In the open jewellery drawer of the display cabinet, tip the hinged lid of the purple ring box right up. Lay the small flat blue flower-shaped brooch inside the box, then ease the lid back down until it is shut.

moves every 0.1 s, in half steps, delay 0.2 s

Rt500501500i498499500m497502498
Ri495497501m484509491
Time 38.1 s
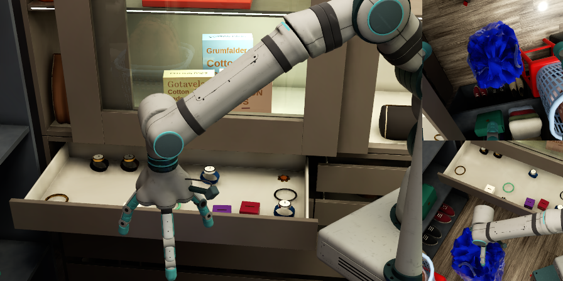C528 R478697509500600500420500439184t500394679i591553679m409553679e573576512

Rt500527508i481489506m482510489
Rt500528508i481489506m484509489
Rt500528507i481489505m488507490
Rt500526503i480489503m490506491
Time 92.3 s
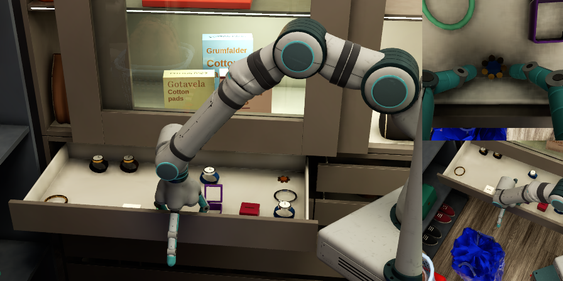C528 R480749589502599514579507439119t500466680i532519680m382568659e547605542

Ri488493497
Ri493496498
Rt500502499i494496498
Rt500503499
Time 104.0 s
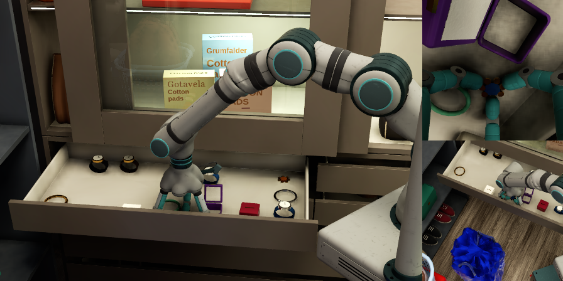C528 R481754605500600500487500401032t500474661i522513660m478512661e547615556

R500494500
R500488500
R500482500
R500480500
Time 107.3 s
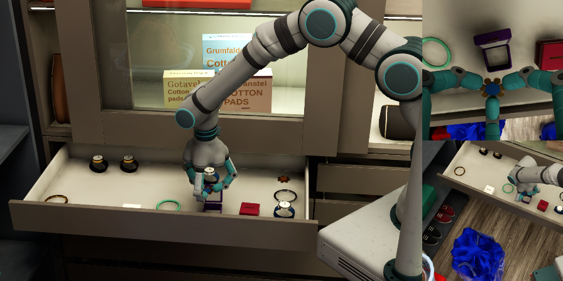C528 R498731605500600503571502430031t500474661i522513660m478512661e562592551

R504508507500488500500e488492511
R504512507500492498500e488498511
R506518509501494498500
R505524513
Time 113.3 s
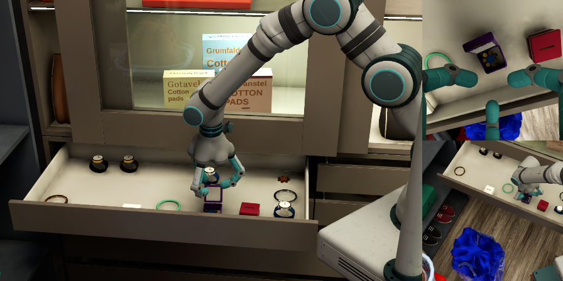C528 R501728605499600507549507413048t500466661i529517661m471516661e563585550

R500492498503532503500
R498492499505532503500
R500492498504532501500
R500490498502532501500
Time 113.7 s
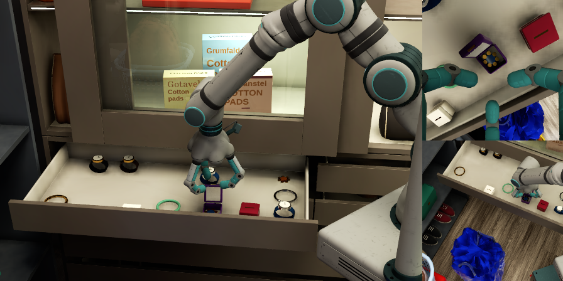C528 R500726605499600510525510404048t500466661i529517661m471516661e564584549

R500492498502528501500
R500494500502524501500
R500496500502518501500
R500498500502510501500
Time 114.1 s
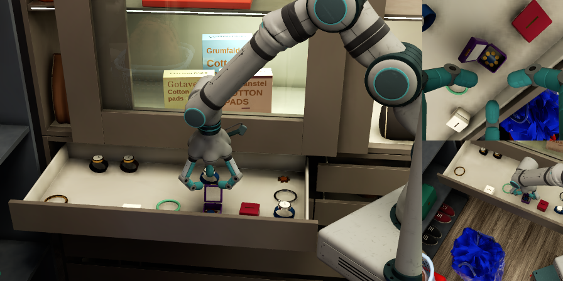C528 R500724605500599512502512401048t500466661i529517661m471516661e564583547

hold
R500500500500502500500
hold
hold
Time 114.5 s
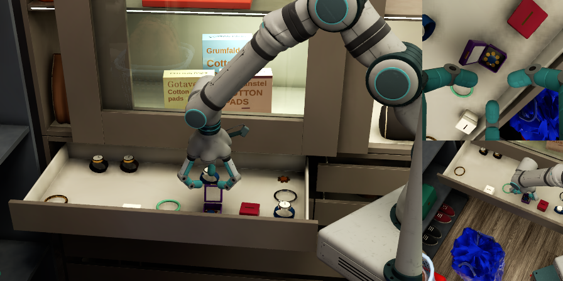C528 R500724605501599514493514401048t500466661i529517661m471516661e565583547

Rt500497503i502501503m498502503
Rt500482513i515509513m485509513
Rt500463519i538522520m462522520
Rt500444515i550529515m450529515
Rt500451504i544525504m456525503
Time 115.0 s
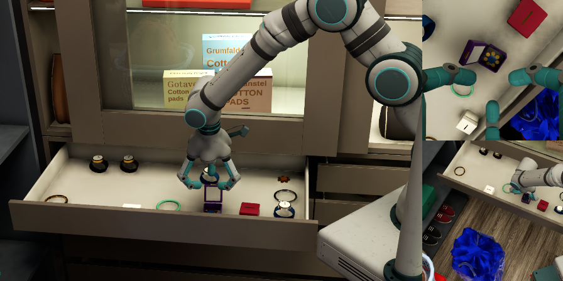C528 R500724605501599514492514401059t500460666i534520666m466519666e564583547

Rt500469498i526515497m474515497
Rt500486497
Rt500493499i504502499
hold
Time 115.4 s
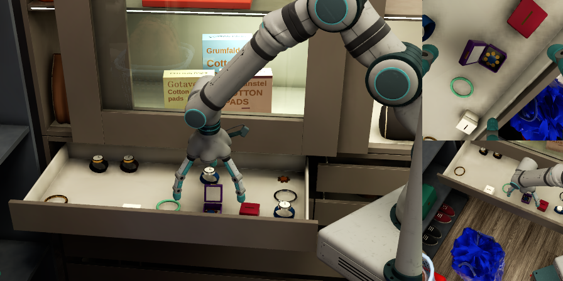C528 R500724605501599514492514401182t500399680i587551680m412550680e564583547

Rt500499500
Rt500501499i495497501m504498501
Rt500524507i481489506m519489506
Rt500528509i481489506m519489506
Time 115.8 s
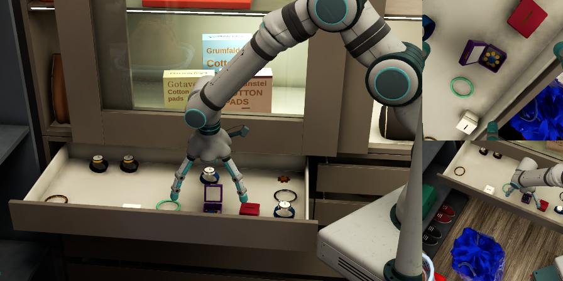C528 R500724605501599514492514401184t500392679i591553679m409553679e564583547

Rt500528507i481489505m519489505
Rt500529504i485491502m515492502
Rt500529502i489494501m511494501
Rt500526500i492495500m508495500
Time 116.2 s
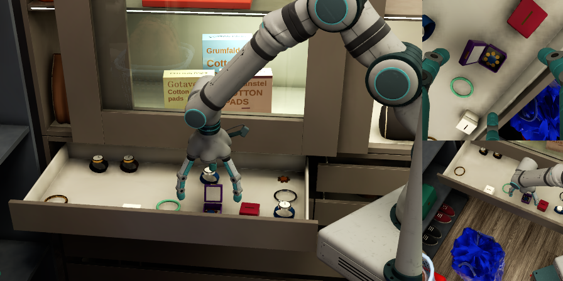C528 R500724605501599514492514401144t500420687i572541685m428542685e564583547

Rt500518498i493496499m507496499
Rt500513497m506497499
Rt500511496i495497498m505497498
Rt500510495i495497498m505497498
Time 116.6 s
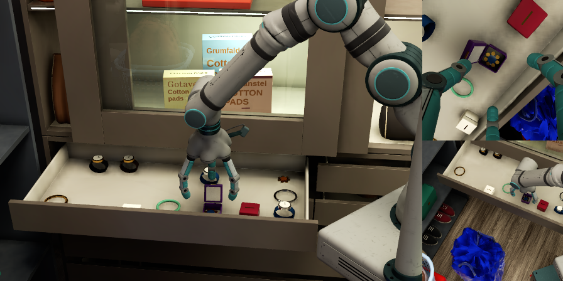C528 R500724605501599514492514401102t500454688i559534685m441534685e564583547

Rt500510495i495497498m505497498
Rt500508495i494497498m506497498
R501500504i495497497m506497497
R501500514i495497497m505497497
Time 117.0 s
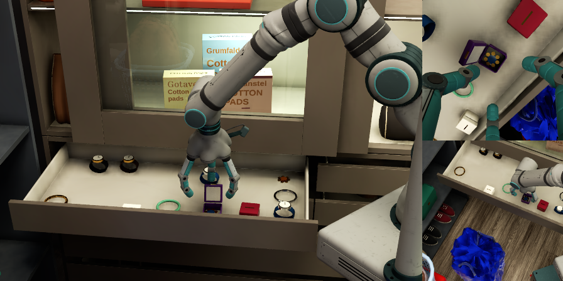C528 R500724605501599514492514401082t500468682i552530683m448530683e564583547

R503500528i495497497m505497497
R504502544
R505504556
R506506562
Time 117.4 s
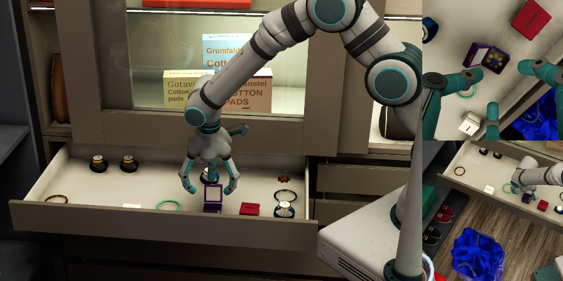C528 R500724608501599514492514401068t500473679i545526680m455526680e564584548

R505512556
R504522544
R503532528
R501538514
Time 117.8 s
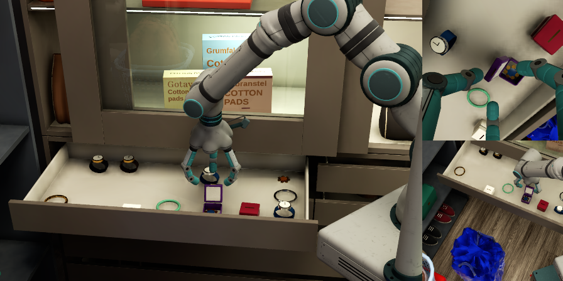C528 R501725620501599513492513401065t500473679i544525679m456525679e563588555

R499534504
R502524500
R500512500
hold
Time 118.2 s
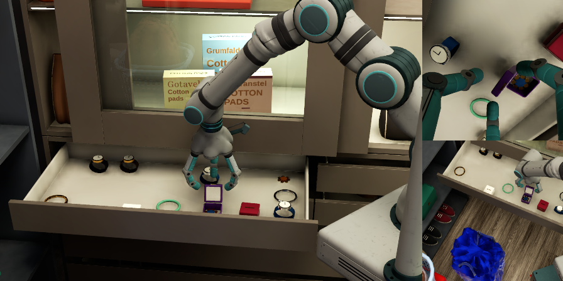C528 R502733624501599513492513401065t500473679i544525679m456525679e560593559

hold
hold
R500500500i491495502m509494502
hold
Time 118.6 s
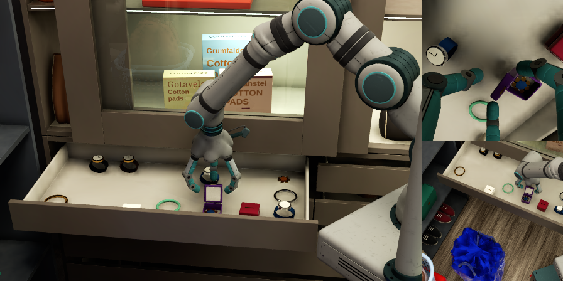C528 R502735624501599514492514401065t500473679i544525679m456525679e559594559

Ri490494501m510494501
Ri489494499m511494499
Ri491495498m509495498
Ri486493496m514493496
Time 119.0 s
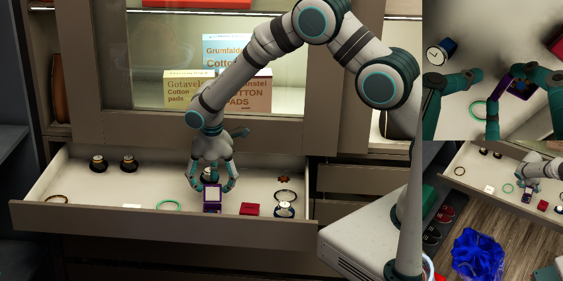C528 R502735625501599514492514401051t500473679i535520681m465520681e559594559

Ri482493494m518494494
Ri480495493m520495493
Ri478498492m522499492
Ri476501492m524502492
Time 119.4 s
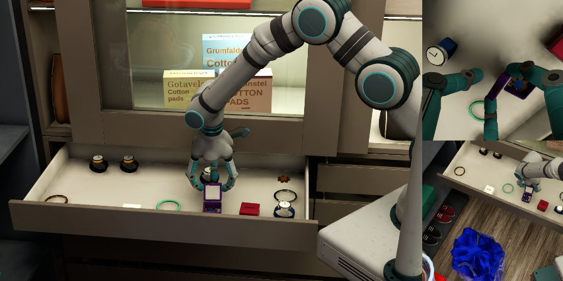C528 R502735625501599514492514401046t500473679i533515680m467514680e559594559

Ri476502492
hold
R500498498502500500500
R502494491516500498500
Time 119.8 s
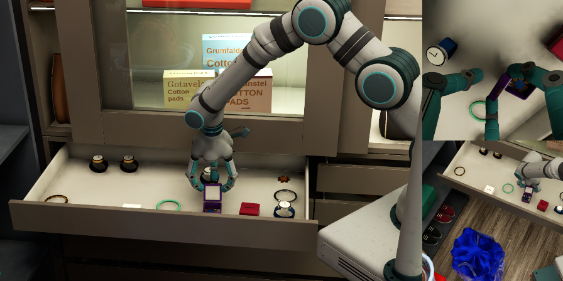C528 R502735625501599514492514401047t500473679i533517681m467517681e559594559

R503490485530500497500
R501490479532500497500
R501490477533500498500
R503492477533500498500
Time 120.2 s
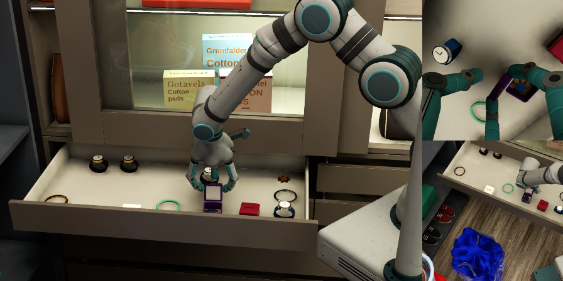C528 R502733623503596528492528404048t500473679i533519681m467518681e560591555

R503496477533500498500
R505498476534500498500
R505498476536498498500
R502498475536498498500
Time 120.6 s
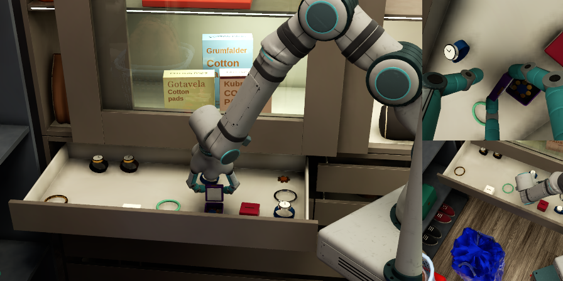C528 R503732619504586550493550414048t500473679i533519681m467518681e561588548

R502502475536500498500
R501504477536500498500
R501508479534500498500
R500506484527500500500
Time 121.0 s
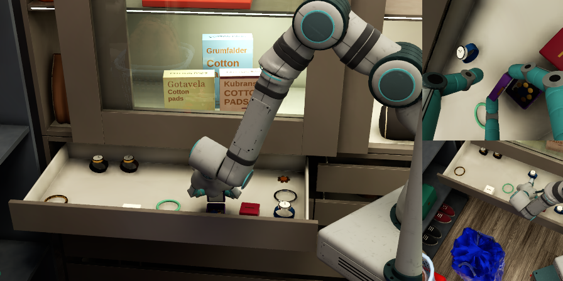C528 R504731614506569572495572431048t500473679i533519681m467518681e557591543

hold
hold
hold
Ri499499499m501500499
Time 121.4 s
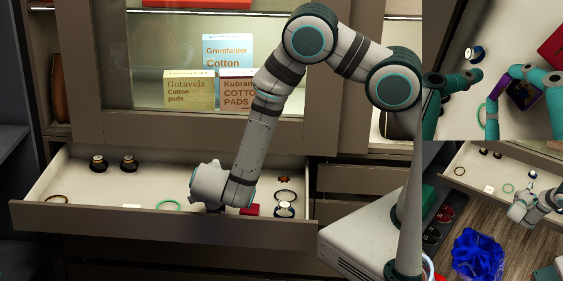C528 R504732611506558582495582443048t500473679i533519681m467518681e551597540

Ri511507500m489506500
Rm490506499
Ri511507500m490506499
Ri505503499m494504499
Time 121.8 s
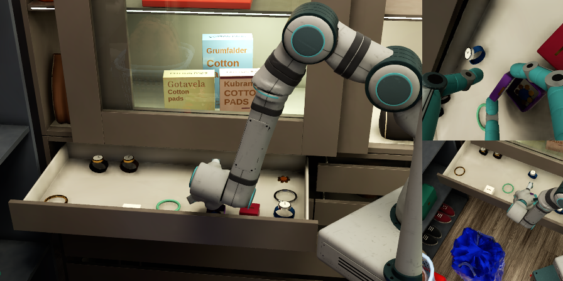C528 R504732612506558581495582443056t500473679i538522681m462521681e551596540

Ri501500499m498502500
Ri499499499m500501500
Ri499499499m501500499
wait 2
R500486516488498501500
R502474534473498500500
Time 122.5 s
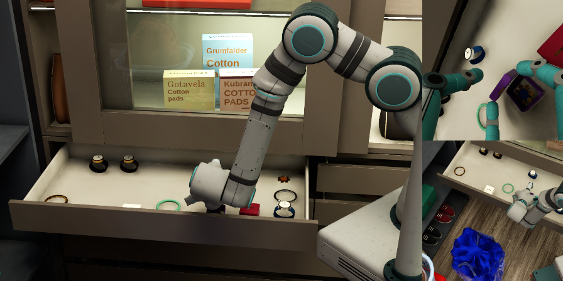C528 R504732612506558581495582442066t500473679i544526679m456525679e551596540

R502472545466500502500
R504480542466500502500
R502486526478500503500
R500494508492500502500
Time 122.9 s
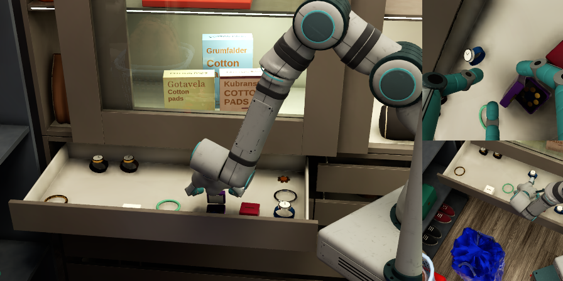C528 R504728617505570571495571430066t500473679i544526679m456525679e558590544

hold
hold
R500506500486500501500t500506500i495496500m505497500
R500512502469500501500i489493500m510494500
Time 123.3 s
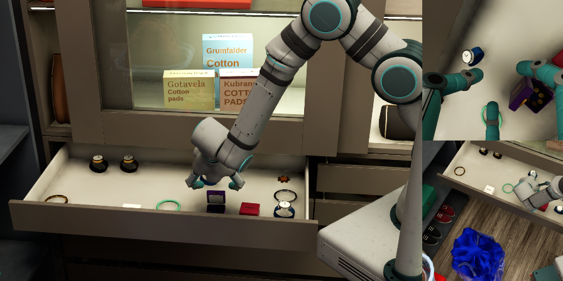C528 R504727620504577564495564423066t500473679i544526679m456525679e561587546

R499510506464500502500i489494500m510494500
R501508506466500502500i489494500m510494500
R502504508467500502500i489494500m510494500
R501506506467500502500i489493500m510494500
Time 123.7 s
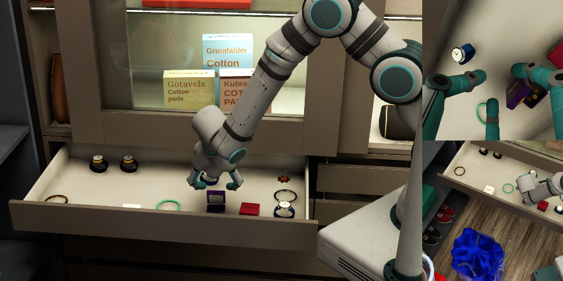C528 R504729620503587549494549413049t500479679i535520679m464521679e563586548

R499508502470500503500i489494500m511494500
R500508498476500502500i494497499m509495500
R498504492485500499500i496498499m505497500
R499500488494500499500m503498500
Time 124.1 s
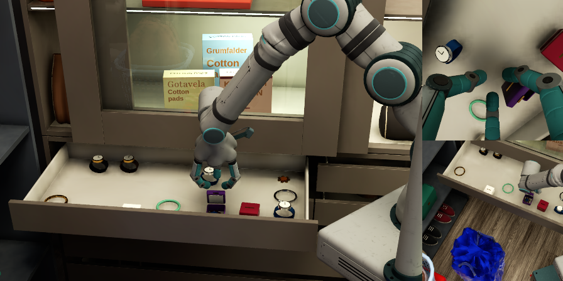C528 R504731621501596527493527404030t500479679i522513680m476514679e562587553

R500500484496500499500
R500502482492500500500
R499502480
R499500480
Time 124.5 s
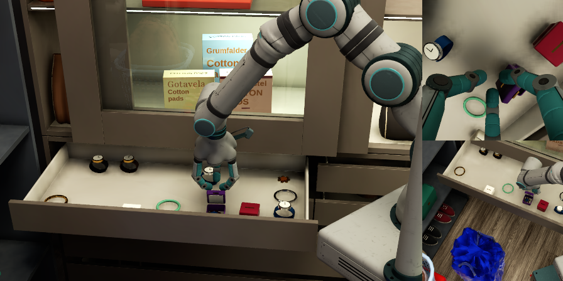C528 R504732618501598520493520402023t500479679i519511679m481510679e562588553

R499502480
R500504482
R500506482
R498508482
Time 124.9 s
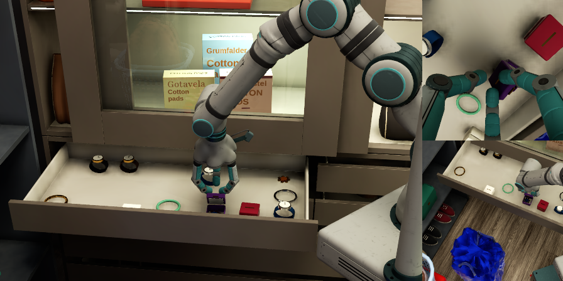C528 R504732614501598517493517402022t500479679i518511679m482510679e562587552

R498510482
R500510484
R500512484
R499514486
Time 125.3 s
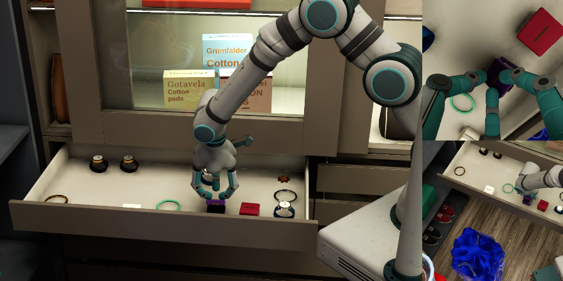C528 R503734610501598517493517402022t500479679i518511679m482510679e561587550

R499512488496500501500
R500508492492500502500
R499504494
R499506494m500501500
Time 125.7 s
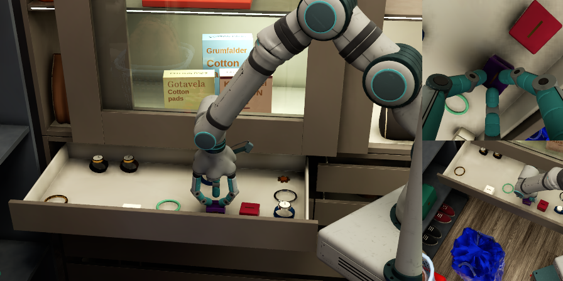C528 R503737606501599516493516402022t500479679i518511679m482510679e560588550

R499508496
R501510498
R501514498
R502516500i500501501m499502501
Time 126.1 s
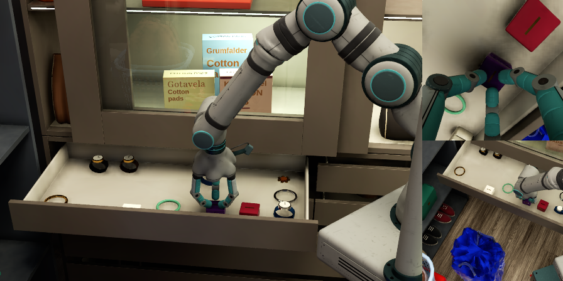C528 R503738605500599514493514401021t500479679i518510678m483509678e560589550

R502516500m498503501
R504518499
R504518499500500498500i501503503
Ri502503503m497504503
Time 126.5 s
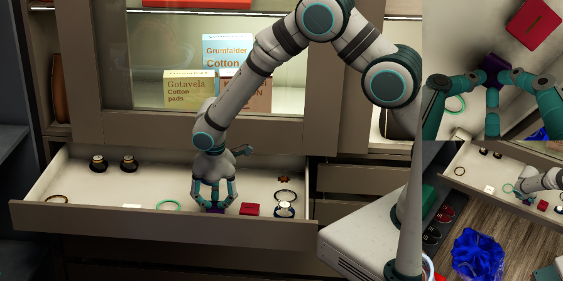C528 R503739605500599514493514401019t500479679i517509677m484509677e559589550

Ri503504504m496504503
Ri504505504m496505504
Rt500495500i509508504m491508504
R504510499t500483500i522516504m478515503
R506500499t500477500i532522502m468521502
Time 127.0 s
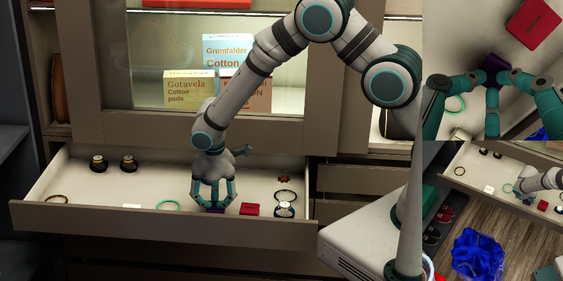C528 R503739605500599513494513401018t500479679i515508677m484509677e559590550

R505480497i534522501m467520501
R503462497i527516499m482510499
R498438492i504501499m501498499
R498428482i491493500m509493500
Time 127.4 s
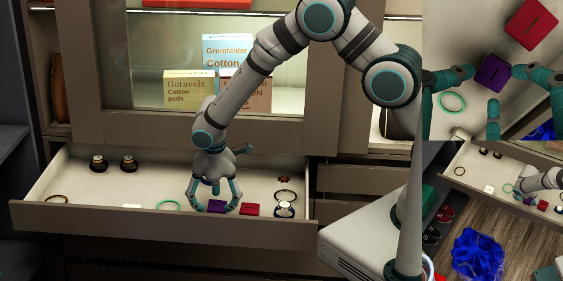C528 R503737605501599513493513401075t500457679i542526679m457527680e560588550

R496420472i488491501
R496420464m505497500
R495426462
R496434466i498499500m501499500
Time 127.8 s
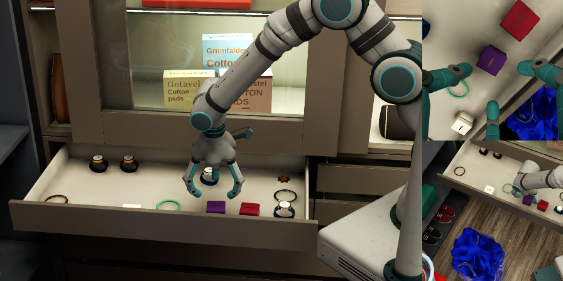C528 R503722601500599514493514401075t500455679i543525679m459524679e567580545

R496452474
R496468482
R500486490
hold
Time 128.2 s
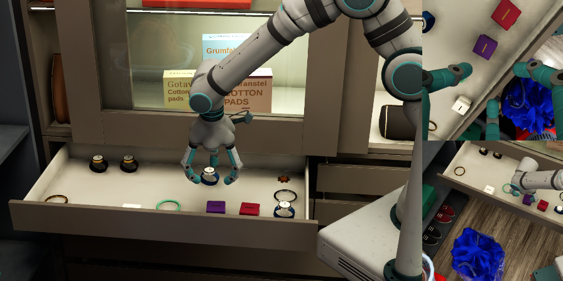C528 R502708594500599514493514401070t500455679i539522679m461523679e575574539

R500500500
hold
hold
hold
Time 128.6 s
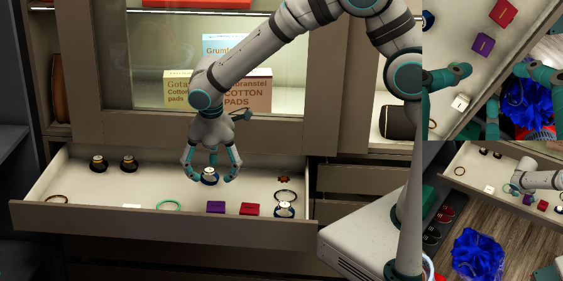C528 R502706593501599514493514401070t500455679i539522679m461522679e575573538

hold
hold
hold
hold
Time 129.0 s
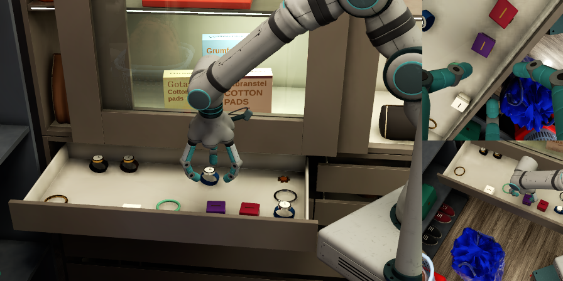C528 R502706593501599514493514401070t500455679i539522679m461522679e575573538

hold
hold
hold
hold
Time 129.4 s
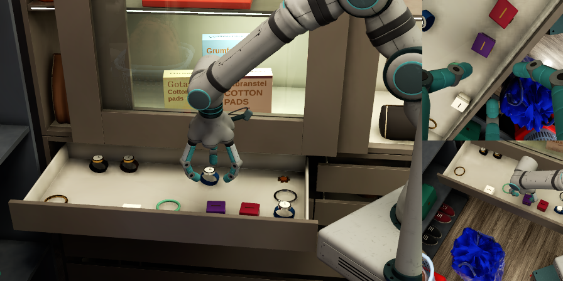C528 R502706593501599514493514401070t500455679i539522679m461522679e575573538

done
